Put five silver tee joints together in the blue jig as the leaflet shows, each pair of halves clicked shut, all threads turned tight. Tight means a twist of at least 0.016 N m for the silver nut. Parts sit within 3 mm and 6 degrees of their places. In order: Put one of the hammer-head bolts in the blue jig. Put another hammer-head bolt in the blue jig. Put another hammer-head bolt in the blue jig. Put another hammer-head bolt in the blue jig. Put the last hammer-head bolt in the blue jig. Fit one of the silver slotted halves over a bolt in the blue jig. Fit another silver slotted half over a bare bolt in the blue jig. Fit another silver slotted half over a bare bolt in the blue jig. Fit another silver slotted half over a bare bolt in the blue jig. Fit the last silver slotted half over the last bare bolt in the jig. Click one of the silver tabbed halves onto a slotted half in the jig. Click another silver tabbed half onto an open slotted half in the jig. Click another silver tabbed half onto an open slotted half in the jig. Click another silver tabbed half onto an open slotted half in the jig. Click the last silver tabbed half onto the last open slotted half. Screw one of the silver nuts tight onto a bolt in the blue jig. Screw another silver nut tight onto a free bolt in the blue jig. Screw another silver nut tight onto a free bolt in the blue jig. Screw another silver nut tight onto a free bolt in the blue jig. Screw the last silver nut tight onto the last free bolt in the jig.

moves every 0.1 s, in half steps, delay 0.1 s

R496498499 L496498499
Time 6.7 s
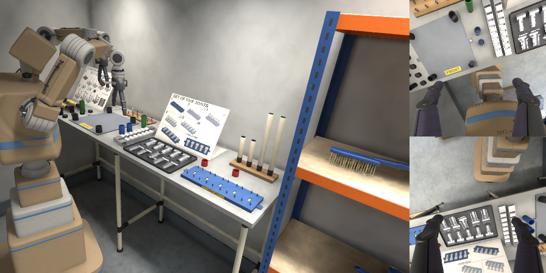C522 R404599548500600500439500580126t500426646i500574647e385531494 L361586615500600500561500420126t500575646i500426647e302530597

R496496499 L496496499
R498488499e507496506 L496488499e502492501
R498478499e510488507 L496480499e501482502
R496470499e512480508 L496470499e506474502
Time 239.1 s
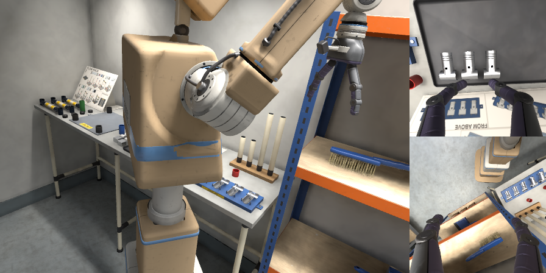C522 R583533412500600500465500594126t500426646i500574647e552469366 L467644578500600500419500559040t500529646i500472647e437531560

L474536526
L489532509
L496522501
hold
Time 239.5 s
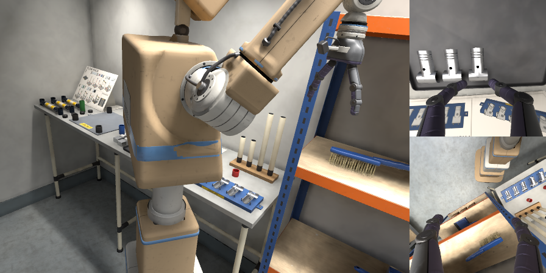C522 R583534412500600500465500594126t500426646i500574647e552469366 L464651582500600500419500559040t500529646i500472647e440535561

hold
hold
L498508499
L498518501
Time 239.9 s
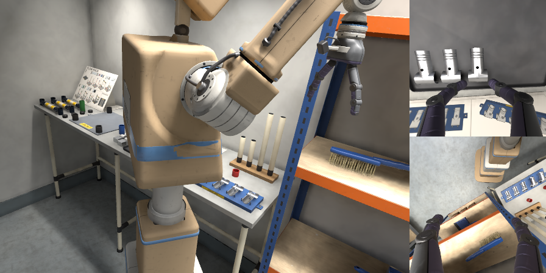C522 R583533412500600500465500594126t500426646i500574647e552469366 L464652582500600500419500559040t500529646i500472647e441535561

L498522499
L501520498
L499514498
L499508498
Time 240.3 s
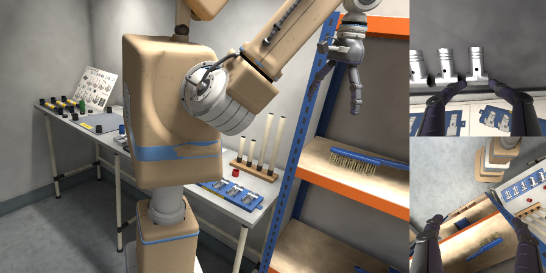C522 R583533412500600500465500594126t500426646i500574647e552469366 L464657582500600500419500559040t500529646i500472647e444539562

hold
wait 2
Lt500495500
hold
hold
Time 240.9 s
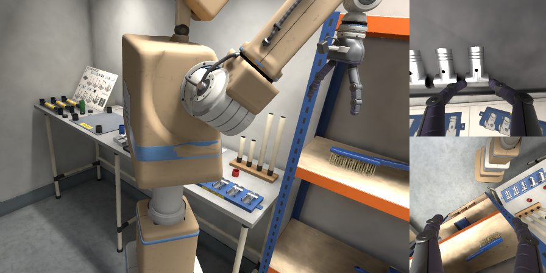C522 R583533412500600500465500594126t500426646i500574647e552469366 L464658582500600500419500559039t500527646i500471647e444539562

Lt500496499i500510498
Li500510498
Lt500495499i500510498
L499496498t500494498i500509498
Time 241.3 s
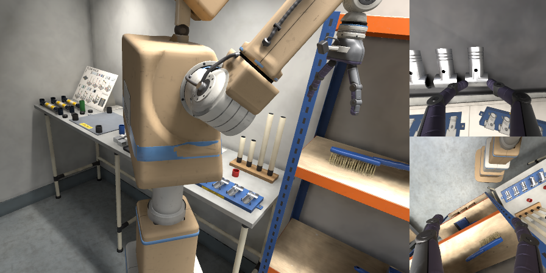C522 R583533412500600500465500594126t500426646i500574647e552469366 L464657582500600500419500559034t500525646i500474646e444539562

L499494498i500510498
Lt500495499i500509498
Lt500494498i500510497
Lt500493498i500511497
Lt500492497i500512496
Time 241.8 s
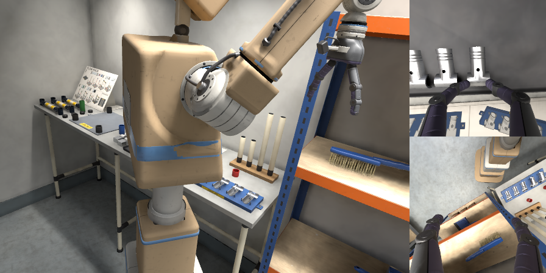C522 R583533412500600500465500594126t500426646i500574647e552469366 L464657582500600500419500559028t500523645i500478646e444538562

Lt500491497i500513496
L499490498t500490497i500514495
L499476498i500516494
L501458496t500489496i500517494
L504440495t500488495i500518493
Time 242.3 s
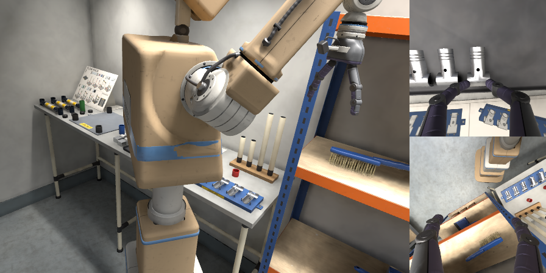C522 R583533412500600500465500594126t500426646i500574647e552469366 L464653582500600501419500559028t500523645i500478646e441536561

L515430483t500487495i500519493
L536430460498498499500t500486495i500520492
L556444441
L569470430500498500500
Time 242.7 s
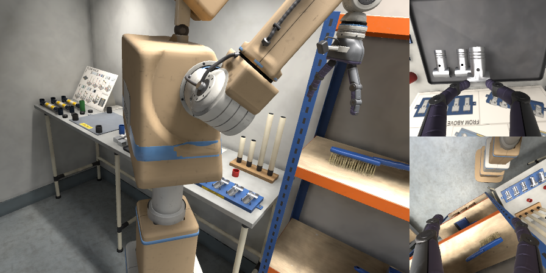C522 R583533412500600500465500594126t500426646i500574647e552469366 L471639575500600500419500558028t500523645i500478646e436530560

L578492422
L578502420
L577504418
L572502418498502499500
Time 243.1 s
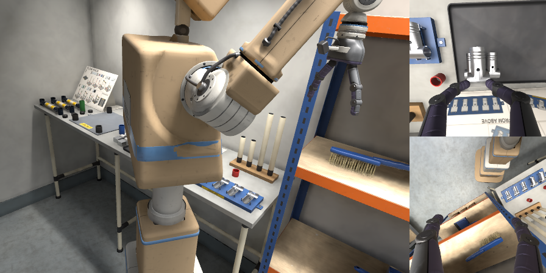C522 R583534412500600500465500594126t500426646i500574647e552469366 L488640559500600501418500558028t500523645i500478646e446535562

L573500416
L573498416500502500500e591536502
L573496416
L572496418
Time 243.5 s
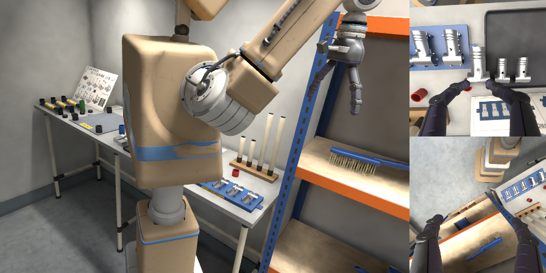C522 R583533412500600500465500594126t500426646i500574647e552468366 L504640541501600500419500559028t500523645i500478646e463543563

L575496417
L575492417e614520471
L572490418e620500463
L574486419e622482455
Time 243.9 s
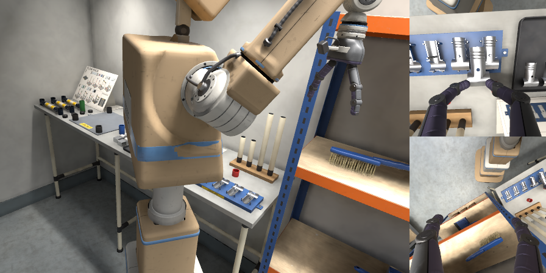C522 R583533412500600500465500594126t500426646i500574647e552468366 L520639523500600500419500559028t500523645i500478646e487547557

L574488421e612482448
L568494426e595494441
L552510440e571502447
L532528461500500500500e547508459
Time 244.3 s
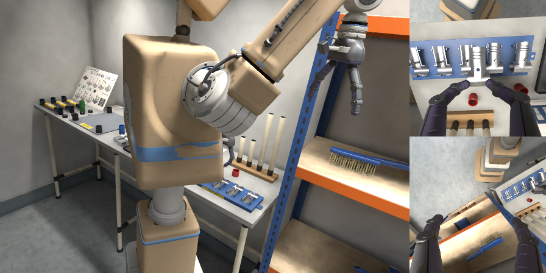C522 R584533412500600500465500594126t500426646i500574647e552468366 L535639508500600500419500559028t500523645i500478646e508545546

L515534483
L504528495
L496516499
L496504499
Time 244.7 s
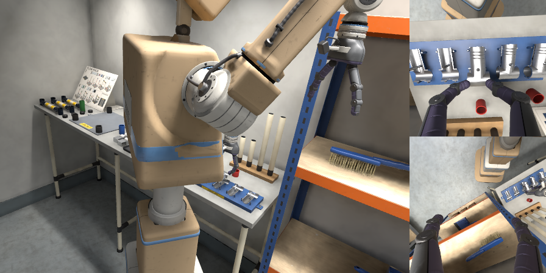C522 R583533412500600500465500594126t500426646i500574647e552468366 L537646506500600500419500559028t500523645i500478646e510548542

hold
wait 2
L499498496
L501500496
L501498496
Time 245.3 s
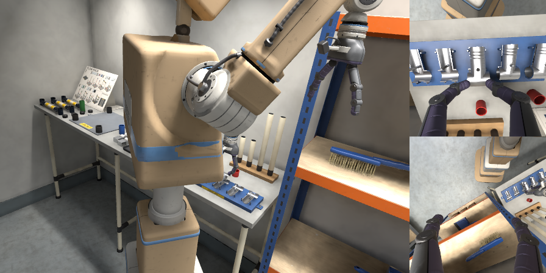C522 R583533412500600500465500594126t500426646i500574647e552468366 L537646506500600500419500559028t500523645i500478646e510549542

L499498496
L499500498
L499504498
L498504499
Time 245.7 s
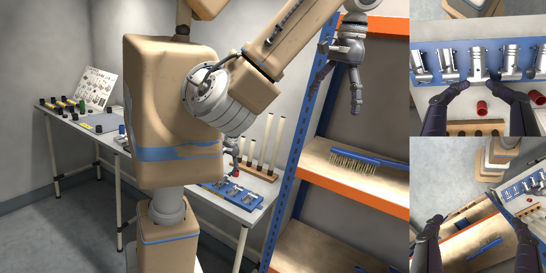C522 R583533412500600500465500594126t500426646i500574647e552468366 L538647505500600500419500559028t500523645i500478646e511549542

L498502499
hold
L499500498
hold
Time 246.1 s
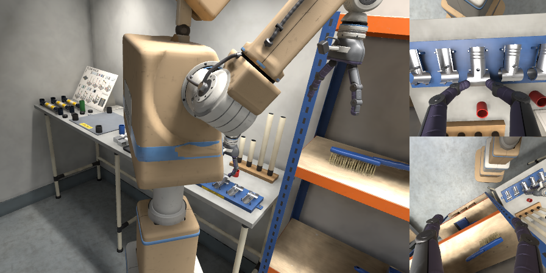C522 R583533412500600500465500594126t500426646i500574647e552468366 L538648505500600500419500559028t500523645i500478646e511550541

L499500498
L498500499
L498502499
L498502499
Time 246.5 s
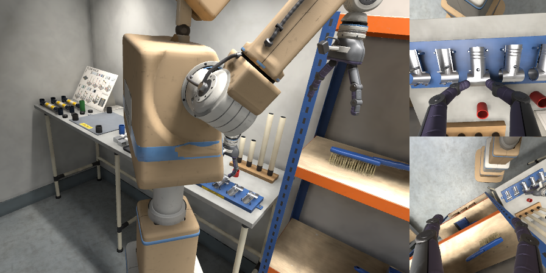C522 R583533412500600500465500594126t500426646i500574647e552468366 L538649505500600500419500559028t500523645i500478646e511550541

L499504498
L499504498
L499504498
L498506499
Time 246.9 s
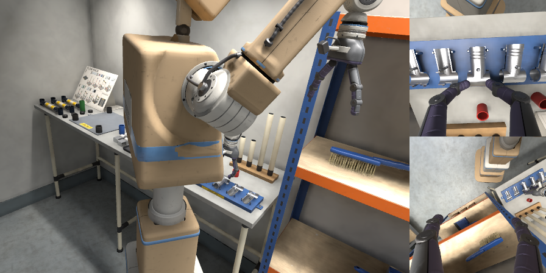C522 R583533412500600500465500594126t500426646i500574647e552468366 L538650505500600500419500559028t500523645i500478646e511551541

L498504499
hold
L498496499
hold
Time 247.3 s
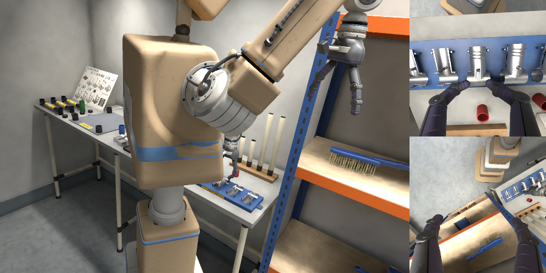C522 R583533412500600500465500594126t500426646i500574647e552468366 L538651505500600500419500559028t500523645i500478646e510552541

hold
hold
hold
hold
L497500497
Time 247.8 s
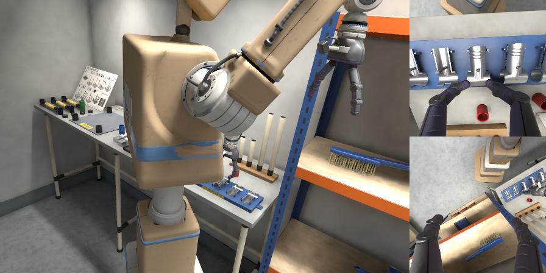C522 R583533412500600500465500594126t500426646i500574647e552468366 L538651505500600500419500559028t500523645i500478646e510552541

L497506497
L499510498
L497512497
L496512499
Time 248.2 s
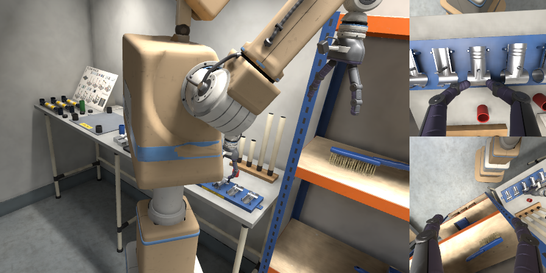C522 R583533412500600500465500594126t500426646i500574647e552468366 L538651505500600500419500559028t500523645i500478645e511552540

L496514499
hold
L496514499
hold
hold
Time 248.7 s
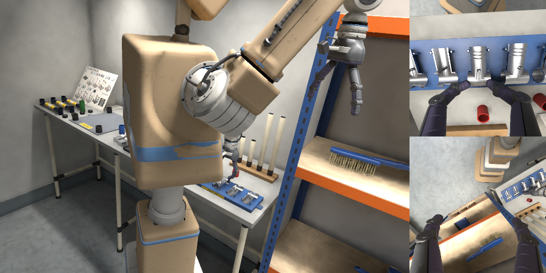C522 R583534412500600500465500594126t500426646i500574647e552468367 L538652505500600501419500559029t500524645i500479645e511552540

L494504498t500487496i500517494
L494494498t500495499i500506499
L496492499t500505500i500494501
Lt500509501i500489501
Lt500510501i500488501
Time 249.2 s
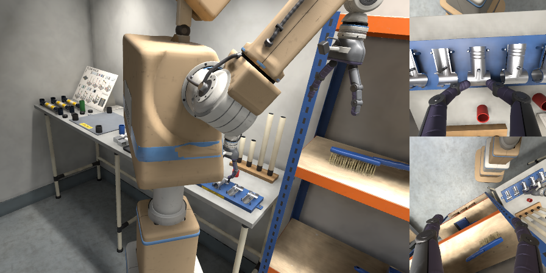C522 R584534412500600500465500594126t500426646i500574647e552468366 L538651505500600500419500559031t500525645i500477645e510552541

Lt500506501i500492501
L498496499t500502500
L498496499i500500501
hold
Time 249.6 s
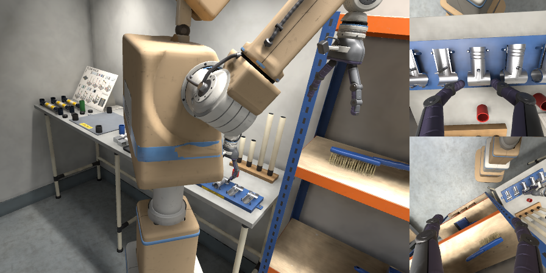C522 R583533412500600500465500594126t500426646i500574647e552468366 L538651505500600500419500559049t500533646i500468647e510552541

Li500501500
Lt500496500i500504499
L499492498t500496499i500507498
L499484498t500496500i500503500
L496468499t500495499i500508499
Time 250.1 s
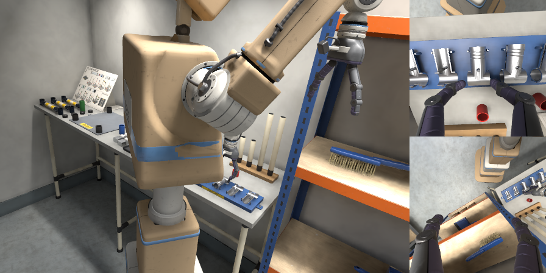C522 R583533412500600500465500594126t500426646i500574647e552468366 L538650505500600500419500559041t500530645i500472646e510551541

L492456506500502500500t500501501i500499501
L474458528500504500500t500501501
L453470551500504500500
L440486568500504500500
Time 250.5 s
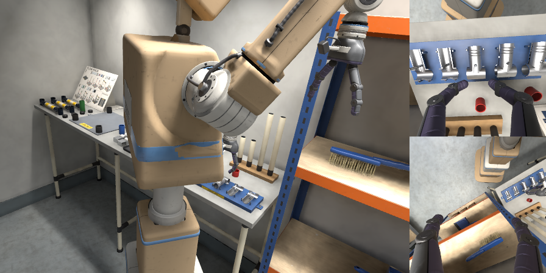C522 R584533412500600500465500594126t500426646i500574647e552468366 L534642509501600500420500560040t500529646i500473647e504546548

L433500577
L431504576499502502500e419484546
L430502574
L430500574500498500500
